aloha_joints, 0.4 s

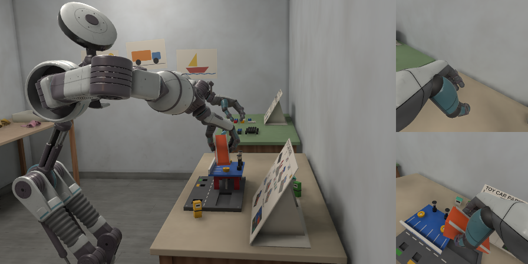R joints 130 46 -111 122 55 -50 87, 675 -27 221, -5 28 -96, 98 18 0, 46, tips 21 24 153, 30 90 155, 6 91 155. L joints 75 92 -58 117 45 -38 109, 702 499 254, 48 -47 -74, -71 -71 -1, 50, tips 21 -23 153, 30 -93 155, 6 -93 155. Torso joints 437. Base. Camera 849 -1588 601, -17 97 -20, 99 16 -4
[1.314, 1.598, -1.019, 2.041, 0.794, -0.657, 1.898, 0.42, 0.021, -0.023, 0.153, 0.030, -0.093, 0.155, 0.006, -0.093, 0.155, 2.260, 0.795, -1.942, 2.121, 0.964, -0.866, 1.518, 0.39, 0.021, 0.024, 0.153, 0.030, 0.090, 0.155, 0.006, 0.091, 0.155, 0.437, 0.000, 0.000, 0.000]

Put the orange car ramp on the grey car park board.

[1.311, 1.596, -1.023, 2.040, 0.788, -0.655, 1.902, 0.42, 0.021, -0.023, 0.153, 0.030, -0.093, 0.155, 0.006, -0.094, 0.155, 2.127, 0.805, -1.968, 2.097, 0.755, -0.911, 1.699, 0.27, 0.024, 0.047, 0.149, 0.030, 0.075, 0.151, 0.006, 0.082, 0.153, 0.439, 0.000, 0.000, 0.000]
